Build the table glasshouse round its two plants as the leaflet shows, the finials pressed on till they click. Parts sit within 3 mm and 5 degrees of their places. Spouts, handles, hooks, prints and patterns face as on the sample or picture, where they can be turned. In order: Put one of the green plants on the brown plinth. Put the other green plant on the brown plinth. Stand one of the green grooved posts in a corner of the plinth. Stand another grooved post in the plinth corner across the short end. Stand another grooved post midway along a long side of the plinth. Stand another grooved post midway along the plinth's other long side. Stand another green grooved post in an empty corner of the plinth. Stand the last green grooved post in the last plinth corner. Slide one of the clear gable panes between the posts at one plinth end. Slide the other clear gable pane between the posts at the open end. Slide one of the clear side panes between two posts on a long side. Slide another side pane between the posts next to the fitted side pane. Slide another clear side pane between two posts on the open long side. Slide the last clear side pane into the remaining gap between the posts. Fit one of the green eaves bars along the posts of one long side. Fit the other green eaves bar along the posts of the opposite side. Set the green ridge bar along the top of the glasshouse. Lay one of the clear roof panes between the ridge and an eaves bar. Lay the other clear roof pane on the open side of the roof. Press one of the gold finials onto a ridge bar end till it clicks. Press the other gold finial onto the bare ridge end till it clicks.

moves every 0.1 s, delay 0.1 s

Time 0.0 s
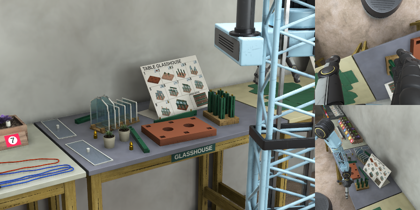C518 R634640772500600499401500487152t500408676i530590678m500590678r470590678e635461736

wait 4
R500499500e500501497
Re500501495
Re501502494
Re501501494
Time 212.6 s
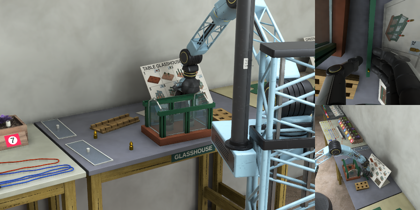C518 R536690811496600506440492580025t500475676i530523678m500523678r470523678e585544733

hold
hold
hold
Rt500503500i500498500m500497500r500499500
Rt500506500i500495500m500494500r500495500
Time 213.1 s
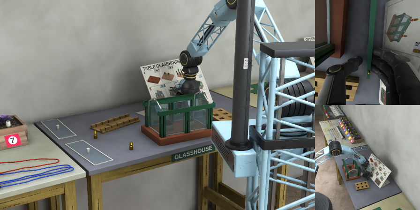C518 R536692811495600506440492580025t500475676i530523678m500523678r470523678e585545734

hold
Rt500506500i500495500m500494500r500495500
Rt500506500i500495500m500494500r500495500
Rt500506500i500495500m500494500r500495500
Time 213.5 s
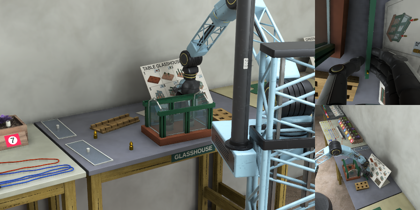C518 R536692811495600506440492580012t500481676i530517678m500517679r470518678e585545734

Rt500506500i500495500m500494500r500495500
Rt500500499i500500499m500499499r500495500
Rt500508497i500496499m500495498r500497499
Rt500521490i500490496m500488495r500491496
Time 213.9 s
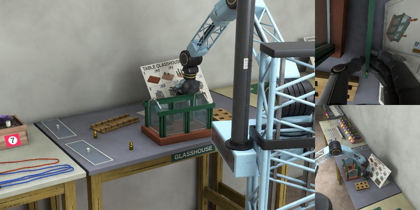C518 R536691811495600506440492580009t500482677i530515678m500514679r470514679e585545734

Rt500532482i500483493m500482492r500486493
Rt500534480i500482492m500480491r500484492
R500499500i500482492r500483492
R500495500m500480491
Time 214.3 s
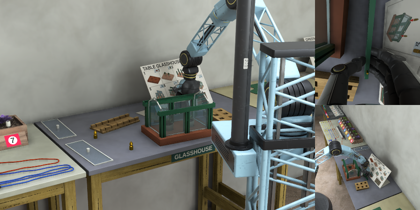C518 R536692811495600506440492580005t500485675i530514678m500513678r470513678e585545734

R500488500
R500478499
R500468499
R500457499
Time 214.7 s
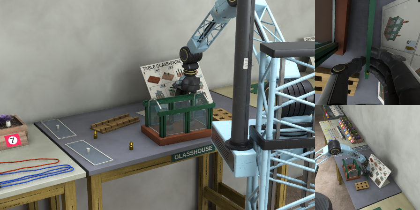C518 R536685811495600506440492580005t500485675i530514678m500513678r470513677e586542732

R500451499
R501449494
R501450488499501500500
R500453480499503500500
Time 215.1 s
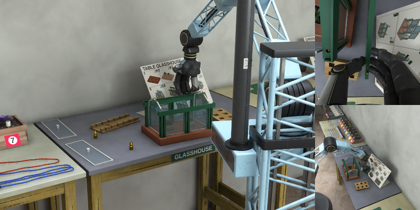C518 R537665809495600507440492580005t500485675i530514678m500513678r470513677e589533723

R500457472500504500500
R501464463500504500500
R501470457499505500500
R501478454499506500500
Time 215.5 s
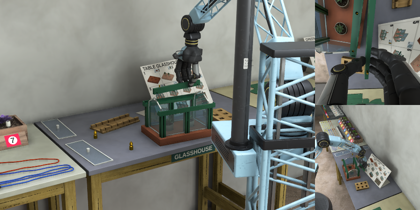C518 R537647796496600508445491583005t500485675i530514678m500513678r470513677e591520709

R501484452499506500500
R502488452499506500500
R501491455499505500500
R501498462499504500500
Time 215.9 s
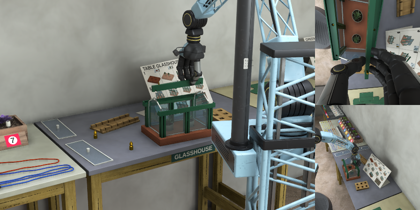C518 R538641776496600508453491588005t500485675i530514678m500513678r470513677e593509691

R501503471499504500500
R501506483
R500507492
R500505498
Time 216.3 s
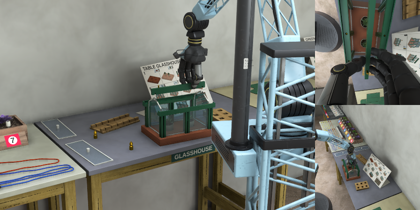C518 R539642765497600508457492590005t500485675i530514678m500513678r470513677e594505682

hold
hold
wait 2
R500502501501500501500t500532482i500481492
R500504501502499502500
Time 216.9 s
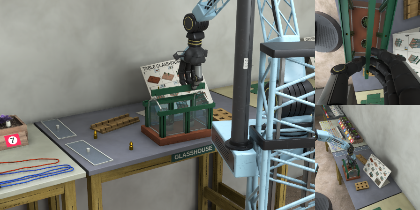C518 R538643765497600507456492590005t500485675i530514678m500513678r470513677e593506683

R501505501
R500506501
R500507501
R500506500
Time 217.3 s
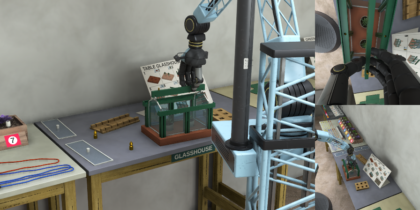C518 R538645765495599509456490589005t500485675i530514678m500513678r470513677e594506684

R501505499
R500504499501500501500
R500503499
R501501498
